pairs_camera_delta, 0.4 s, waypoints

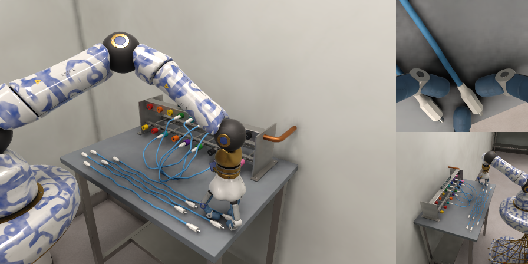R 74 236 724, 0 91 41, 98 7 -16, 29, tips 0 -22 132, 20 11 132, -20 11 132. Base. Camera 511, 0 -91 -41

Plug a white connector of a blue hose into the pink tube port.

position x=+0 y=+1 z=+0 rotation rx=+0.0 ry=+0.0 rz=+0.0 grip=-9 thumb thumb_x=+0 thumb_y=+5 thumb_z=+0 index index_x=-4 index_y=-2 index_z=+0 middle middle_x=+4 middle_y=-2 middle_z=+0
